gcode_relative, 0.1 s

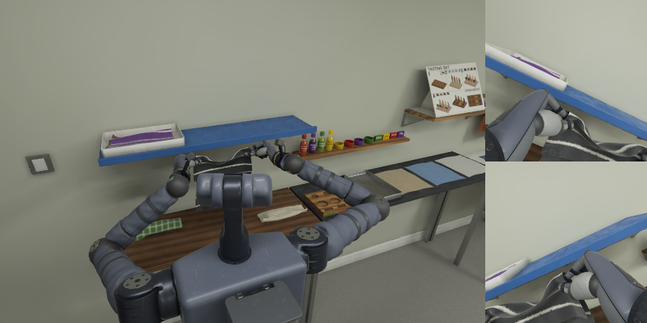R 578 -250 1292, 56 77 -31, 82 -48 31, 0, tips 15 39 125, 16 52 126, 7 45 63, -10 43 56, -22 42 51. L 580 -39 1294, 54 -78 -31, -84 -46 -30, 0, tips 15 -40 126, 16 -53 126, 7 -45 63, -10 -43 56, -22 -42 51. Base. Camera -455 174 1816, 83 -32 -45, -37 -93 -1

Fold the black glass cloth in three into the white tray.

T1 G91 G1 X0.1 Y-0.1 Z9.2
T2 G91 G1 X0.0 Y0.0 Z9.2
